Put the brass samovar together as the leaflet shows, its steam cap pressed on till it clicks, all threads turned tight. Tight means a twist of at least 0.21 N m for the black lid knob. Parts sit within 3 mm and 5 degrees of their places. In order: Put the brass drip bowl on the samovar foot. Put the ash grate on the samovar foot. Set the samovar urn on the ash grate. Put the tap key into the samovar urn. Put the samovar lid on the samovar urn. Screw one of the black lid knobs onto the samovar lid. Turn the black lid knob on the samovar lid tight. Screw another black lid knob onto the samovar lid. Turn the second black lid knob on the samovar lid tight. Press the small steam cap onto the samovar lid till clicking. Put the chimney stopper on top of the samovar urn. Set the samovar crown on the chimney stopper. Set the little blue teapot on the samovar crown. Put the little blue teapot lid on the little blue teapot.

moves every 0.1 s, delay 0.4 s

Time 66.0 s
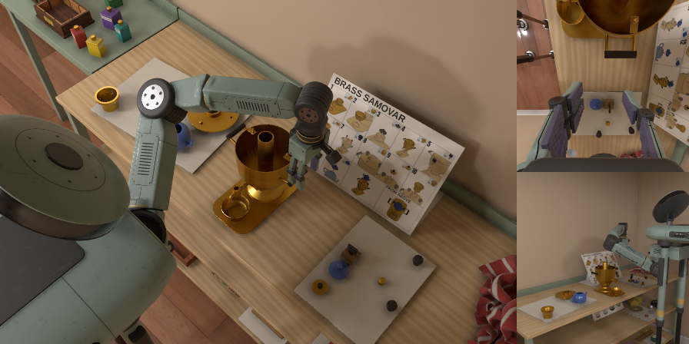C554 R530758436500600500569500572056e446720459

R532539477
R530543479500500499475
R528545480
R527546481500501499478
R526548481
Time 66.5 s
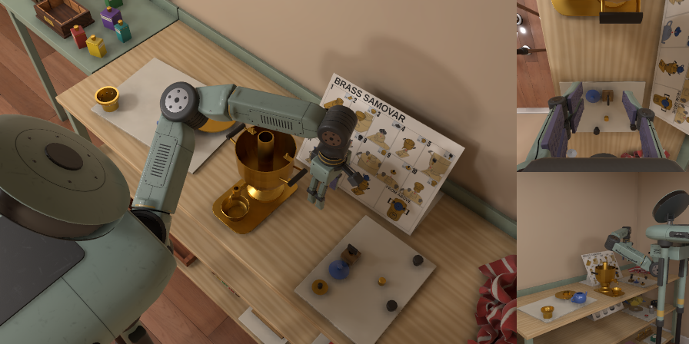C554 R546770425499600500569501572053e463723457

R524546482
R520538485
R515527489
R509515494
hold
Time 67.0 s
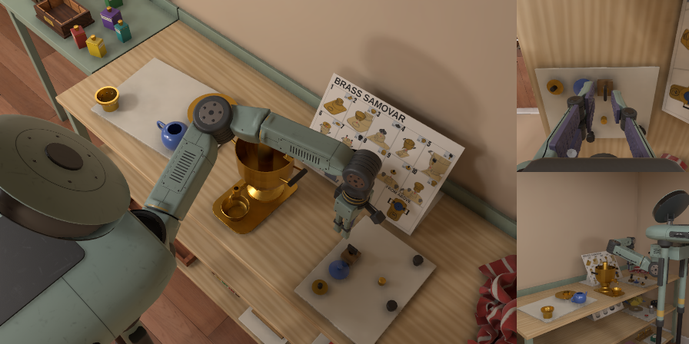C554 R560795415499600501570500572024e480733454

R500500500
hold
R500502500499500500497
R500509500499499500500
R500517501500498500494
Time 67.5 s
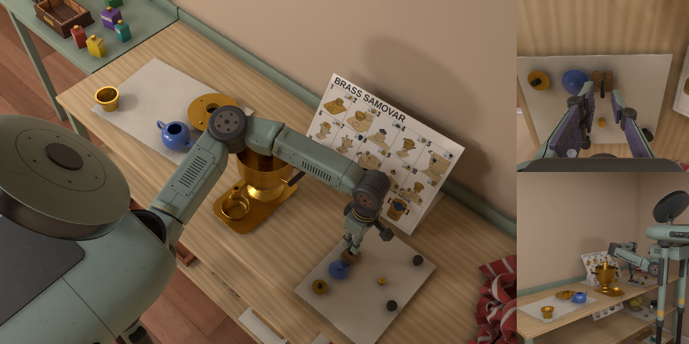C554 R565802412500600501570500572024e484737453

R500520500
R500517500500499500500
R499509500
R499504500
hold
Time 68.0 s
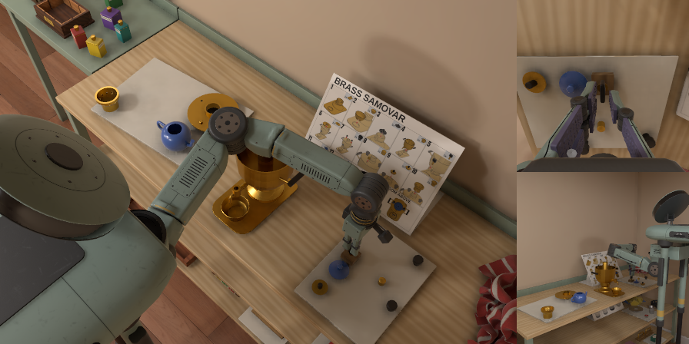C554 R565807413500600500568500573018e484739453

R500500500500500499482
hold
R500499500500500500500
hold
hold
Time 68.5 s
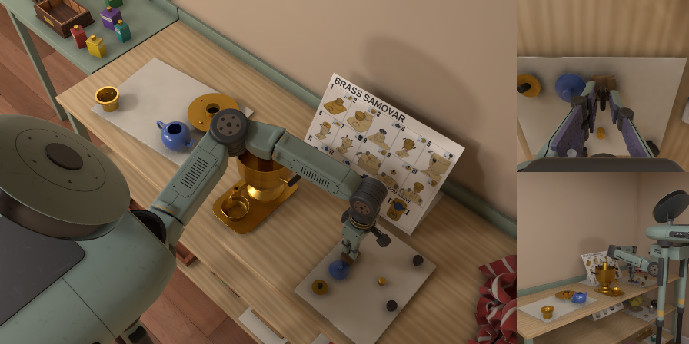C554 R564811412500600500568500573016e484741454

hold
hold
hold
hold
hold
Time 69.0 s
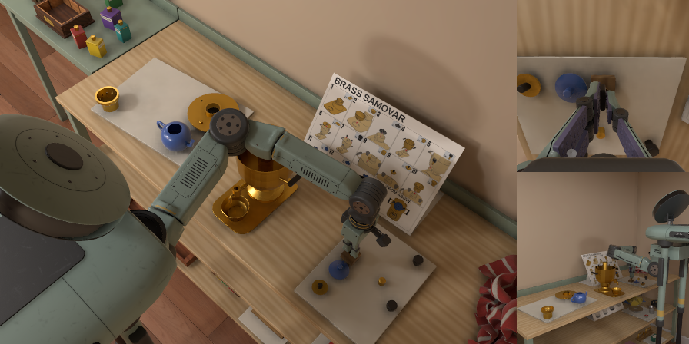C554 R565811412500600500568500573007e484741454

R500487500
R497475501
R482471507
R466473512
R456476516
R453478517
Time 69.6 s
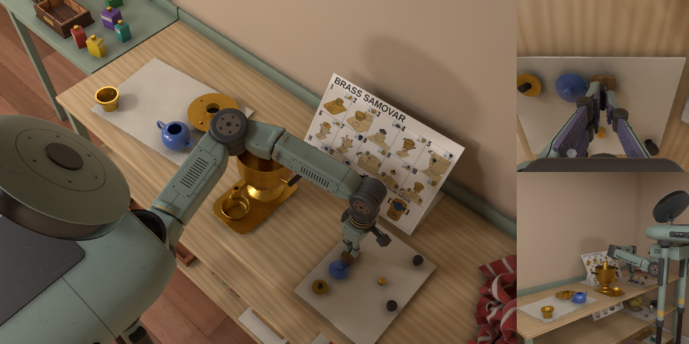C554 R565807412500600500568500573007e484739454

R452479518
R452479519
R451479520
R451480520
R452481521
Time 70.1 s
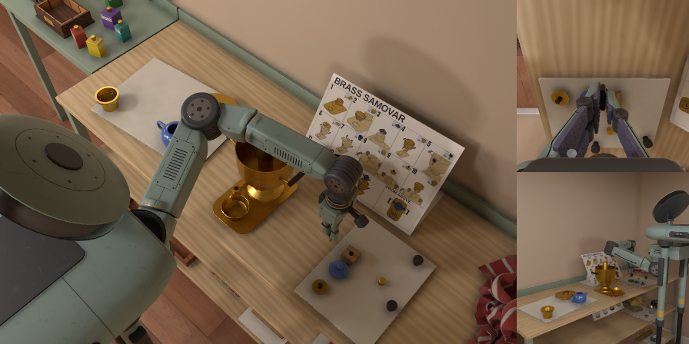C554 R545794419501600500568499573007e461731461

R451481522500501501500
R452482522
R453483523
R453483526
R454484528
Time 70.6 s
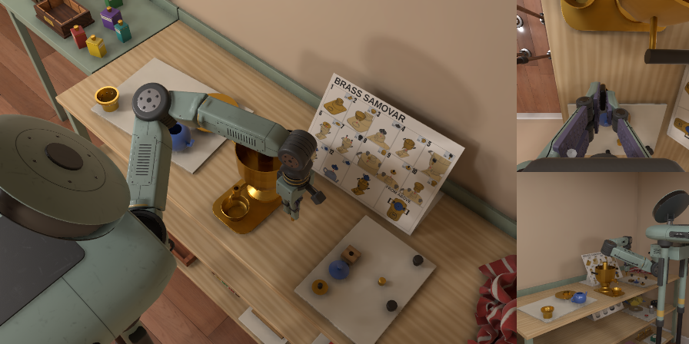C554 R519783429501600500568499573007e431728463

R459488531
R465492532
R478502524e475502490
R490511514e485493490
R497517506e492495494
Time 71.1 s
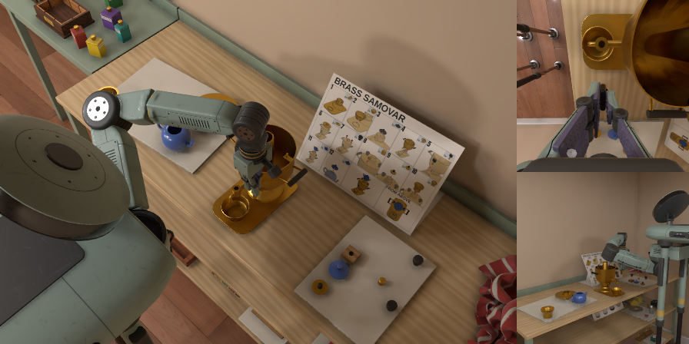C554 R494774441501600500569499573007e404733458

R500517502
R500511500
R500504500
hold
hold
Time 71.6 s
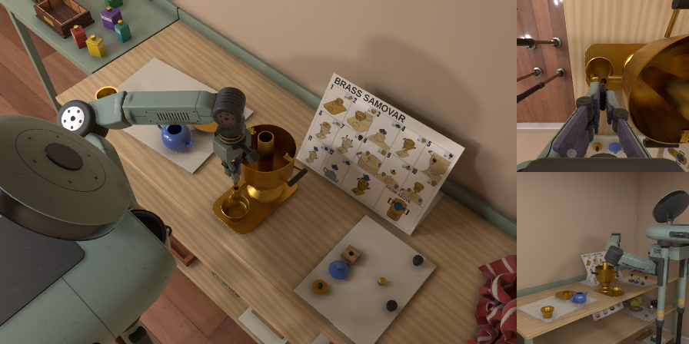C554 R485778450500600500569500573007e397733454

hold
R500500500
R500501500499500501500
R500503500
R500504500
R500505500
R500505500
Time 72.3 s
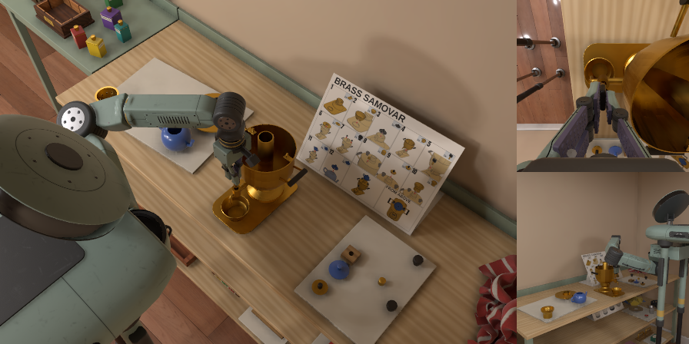C554 R485780450500600500569500573007e396734454

R500506500
R500506500
R500506500
R500505500
R500505500
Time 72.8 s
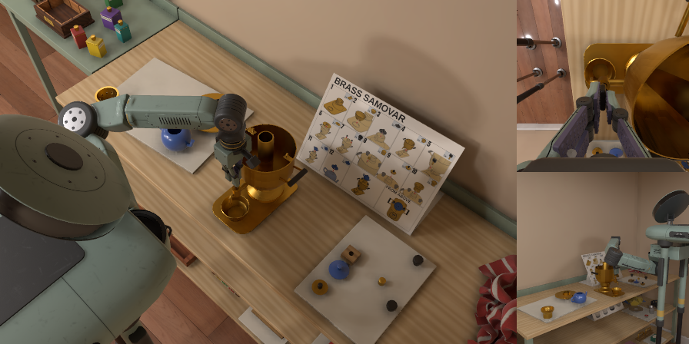C554 R485782450499600499569501573007e397735455

R500506500
R500506500
R500506500
R500505500
R500505500
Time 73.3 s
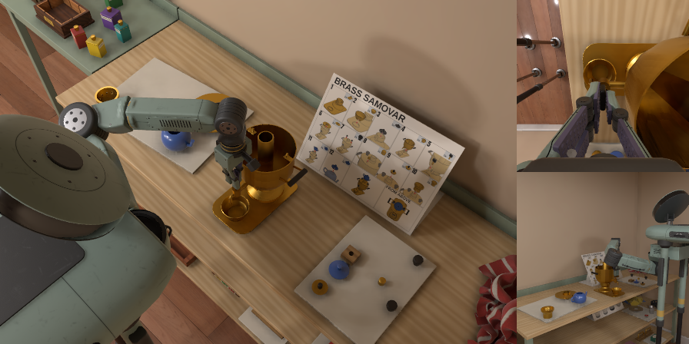C554 R485785450499600499569501573007e396736455

hold
hold
hold
R500501500500500500510
R500501500500500500508
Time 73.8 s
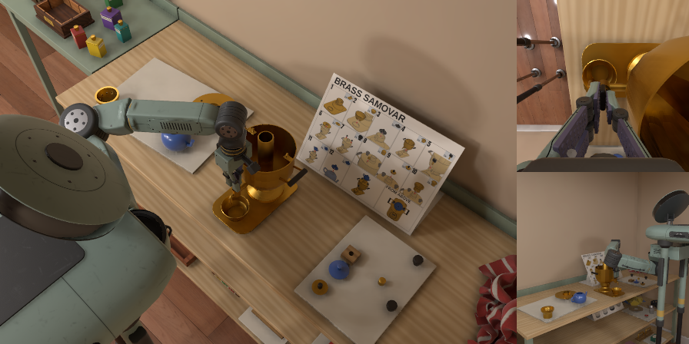C554 R485788450499600499569501573007e396738455

hold
hold
hold
hold
R500487500
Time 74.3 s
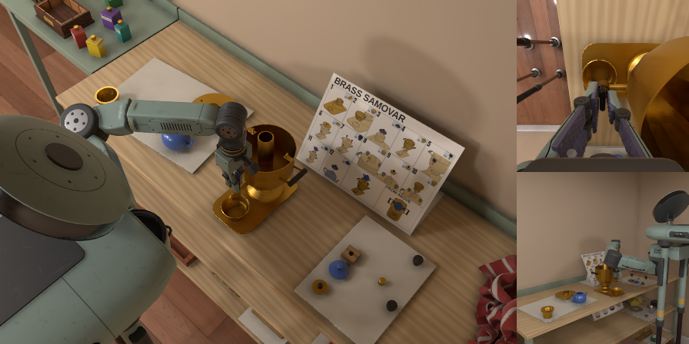C554 R485788450499600499569501573015e396738456

R500473500
R501466500
R500465503500500500505
R497470516500498500500
R493476530500496501510
R490483543500495501500
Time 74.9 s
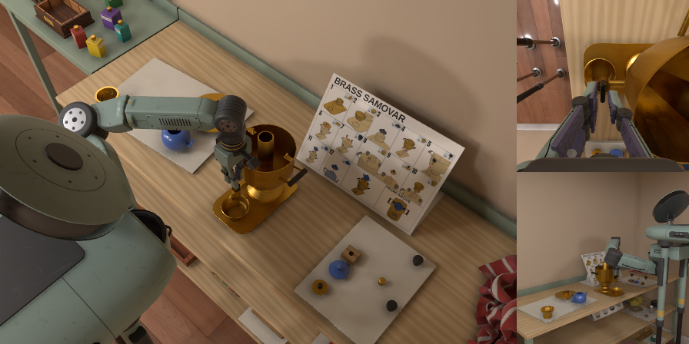C554 R485781450500600499569501573015e396735455

R488487551500494500510
R486493554500493500500
R484498555501493500510
R484504554501494500500
R484510553501494500510e500500500
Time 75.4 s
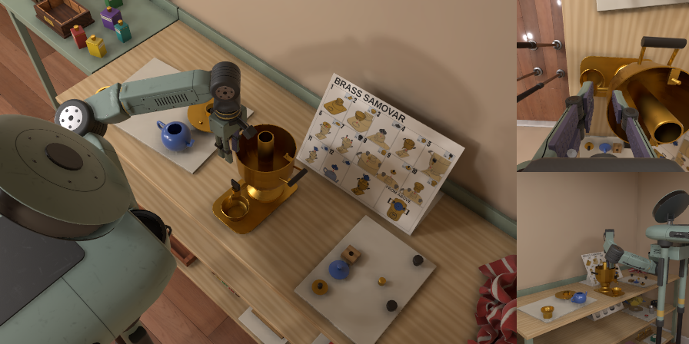C554 R481767467499600498563502577030e396731453

R484517552501493500500e501501501
R483522552502493500510e502507504
R485528548502494500500
R486533545501494500510
R488536543501493500500
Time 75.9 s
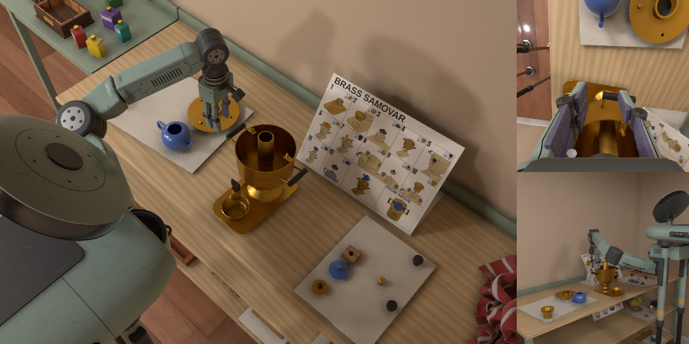C554 R472770495500600498553502585047e396733454

R489539543501493500510
R490541541502493500500
R492542539502494500507
R496542541502494500500
R500538540501494500500
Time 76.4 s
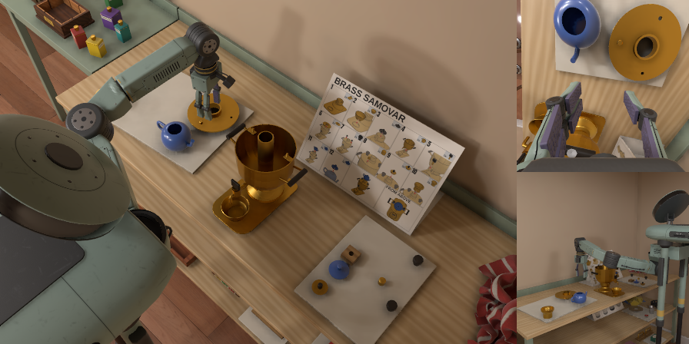C554 R464785517500600498544502590061e398740457

R503528535501495501500
R505518528502496500500
R505508516502498500500
hold
hold
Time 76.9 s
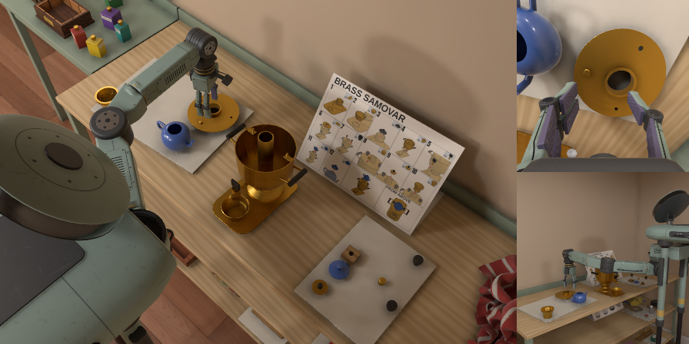C554 R461806539500600498533502595070e412752465

hold
R500509500501500500497
R500517500500500500495
R500520500500500500500
R500516501
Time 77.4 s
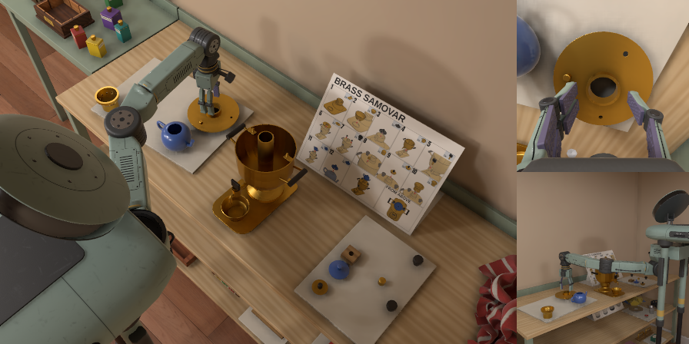C554 R462808544500600500531500595070e416753466

R500510500
hold
hold
R500500500500500500460
R500500500500500500460
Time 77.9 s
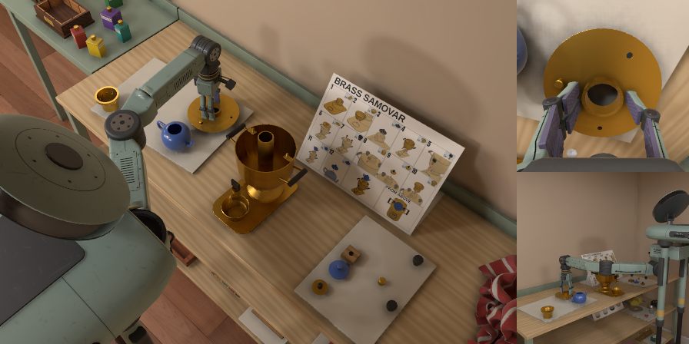C554 R462816544500600500531500595065e415757466

R500500500500500500460
R500500500500500500460
R500500500500500500490
R500500500500500500490
R500500500500500500490
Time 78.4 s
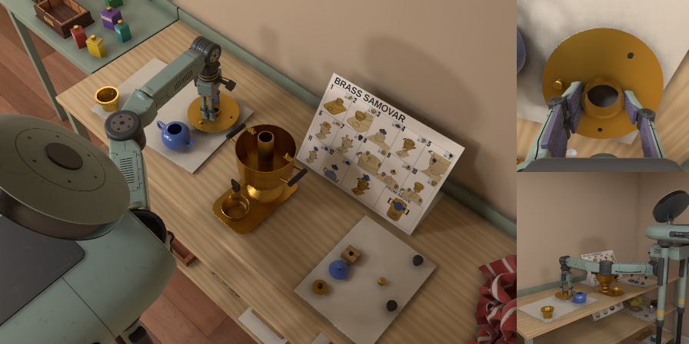C554 R462816544500600500531500595054e415757466

hold
hold
hold
hold
R503486498
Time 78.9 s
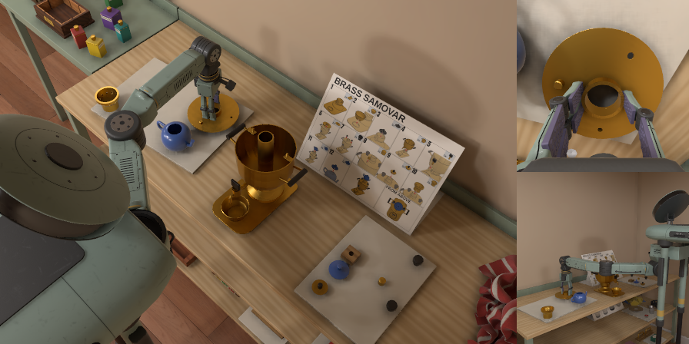C554 R462816544500600500531500595054e415757466

R507471496
R512458491500501500500
R516452487500502500500
R519450483500502500500
R520451481500502500500
R521454479
R522454477499502500500
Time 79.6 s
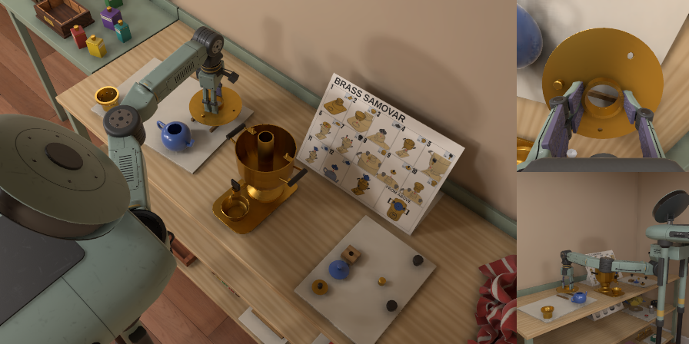C554 R466804541500600500532500595054e416752466

R522456474499502500500
R522458471500502500500
R521461468500502500500
R523463465500502500500
R523468462499502500500
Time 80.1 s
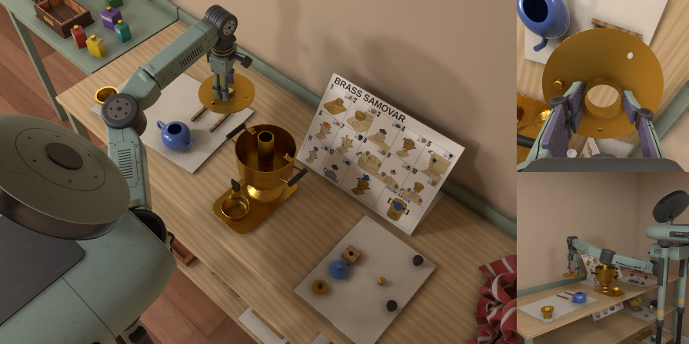C554 R479776529500600500535500594054e419736464

R522473459499502500500
R522478455
R521484453500502500500
R521490450
R519497449499502500500
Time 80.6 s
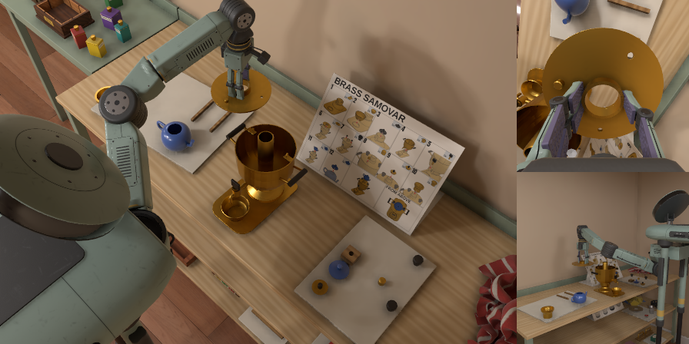C554 R491758510500600500539500592054e421727461

R516505449499502500500
R514509452499502499500
R511510461
R507509471499501500500
R503506485
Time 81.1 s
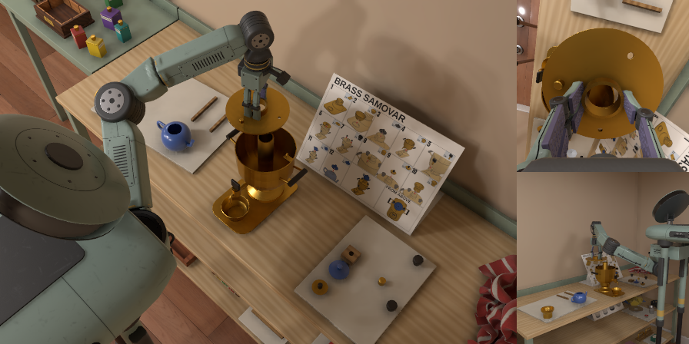C554 R501754487500600501541499591054e421722459

hold
hold
hold
hold
hold
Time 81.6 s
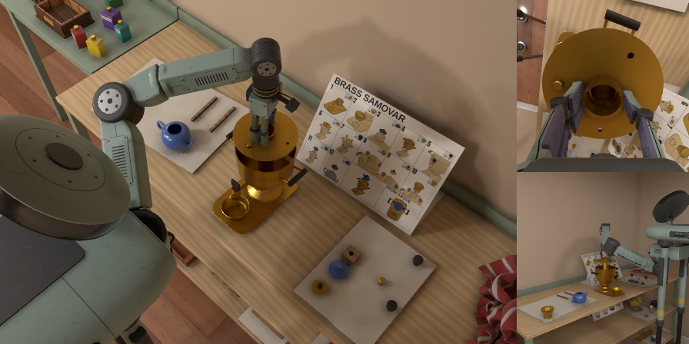C554 R506759471500600500543500590054e420722458

hold
R501501500
R501503500
R500504500
R500504500
R500505500
R500505500
R500505500
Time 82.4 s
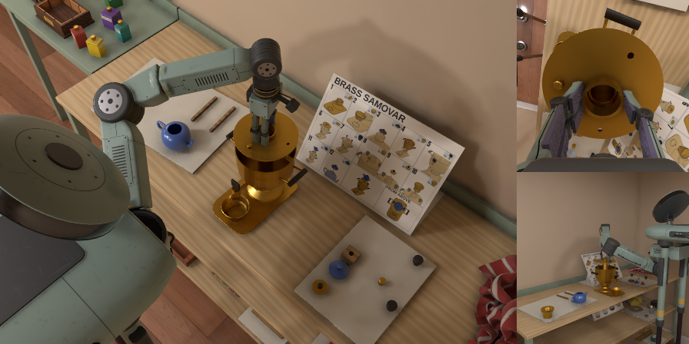C554 R506760471500600500543500590054e420723459

R500505499
R500505499
R500505500
R500505500
R500505500
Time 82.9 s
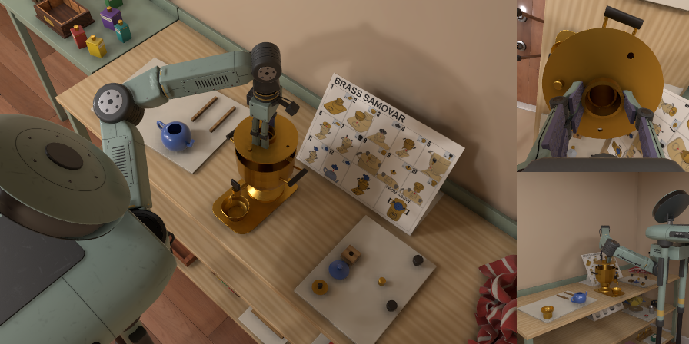C554 R506762471500600500543500590054e419724459

R500505500
R500505500
R500505500
R500505500
R499505500
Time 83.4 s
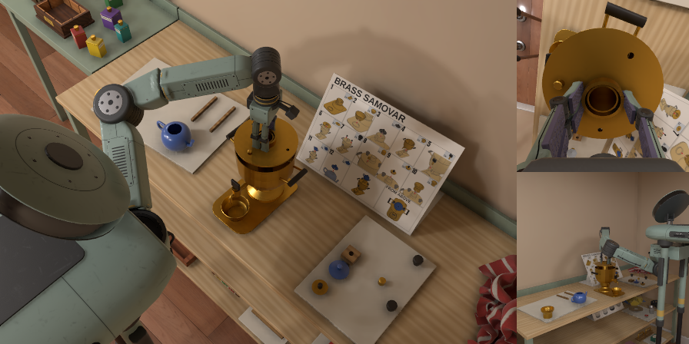C554 R506766471500600500543500590054e419726460

R499505500
R500504500
R501505500
R500505500
R500505500
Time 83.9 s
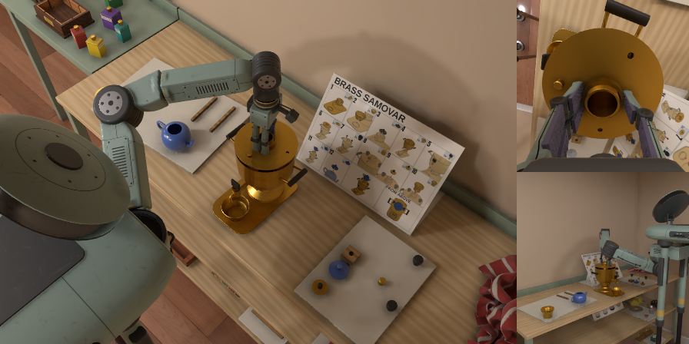C554 R506769471500600500543500590054e418727460

hold
hold
hold
R500500499500500500512
hold
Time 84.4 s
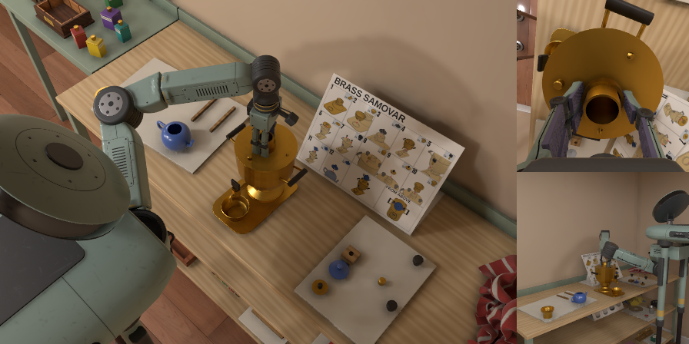C554 R506772471500600500543500590054e418728461

R500500500
hold
hold
hold
hold
hold
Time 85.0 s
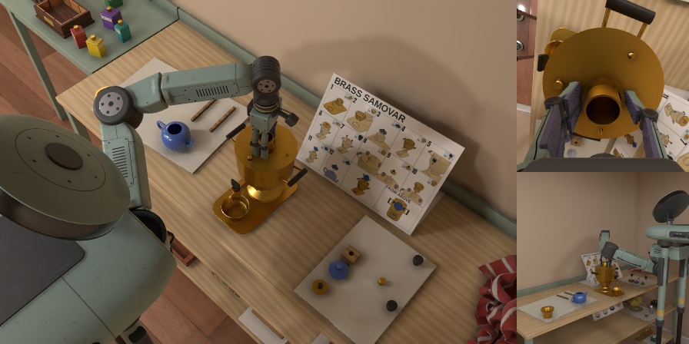C554 R506772471500600500543500590066e418728461

R500487500
R500475499
R504470494500498500500
R510474487500495500497
R521481475500490500500
R529488463500486500495
R534495457500484500500e534496501
